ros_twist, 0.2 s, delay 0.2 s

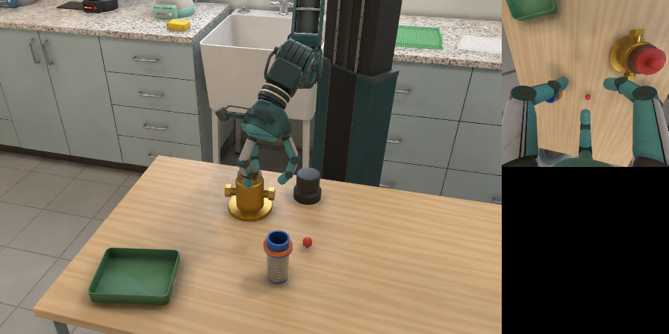R 452 289 1037, 14 6 -99, -96 -22 -15, 65, tips 0 -41 152, 36 21 152, -35 20 152. Base. Camera 939 950 1603, -47 -68 -55, -82 58 -1

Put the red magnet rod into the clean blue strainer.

twist: {linear: {x: -0.075, y: -0.180, z: 0.032}, angular: {x: 0.00, y: -0.09, z: -0.19}}
gripper: {position: 0.066}
thumb: {thumb_x: 0.000, thumb_y: 0.000, thumb_z: 0.000}
index: {index_x: 0.000, index_y: 0.000, index_z: 0.000}
middle: {middle_x: 0.000, middle_y: 0.000, middle_z: 0.000}
cmd_vel: {linear: {x: 0.000, y: 0.000}, angular: {z: 0.00}}
